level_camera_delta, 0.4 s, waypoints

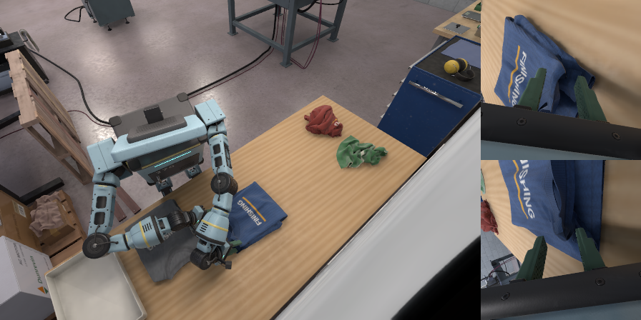R -173 1141 516, 67 63 39, -42 75 -50, 40. L -52 1146 362, 65 64 42, -43 76 -49, 40. Base. Camera 1207, -2 80 60, 100 3 0

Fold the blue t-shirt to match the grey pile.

R477473485490502512500 L477473485490502512500 B500500500
